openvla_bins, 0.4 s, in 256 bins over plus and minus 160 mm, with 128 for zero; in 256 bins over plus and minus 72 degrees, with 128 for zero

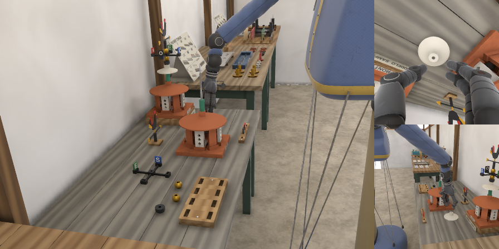R 95 -77 1959, -16 93 32, 19 35 -92, 44, tips 0 -34 177, 15 32 178, -15 33 178. Base. Camera 784, -6 -92 -38

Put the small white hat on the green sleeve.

128 145 144 129 136 131 74 128 128 128 128 128 128 128 128 128 128 128 128
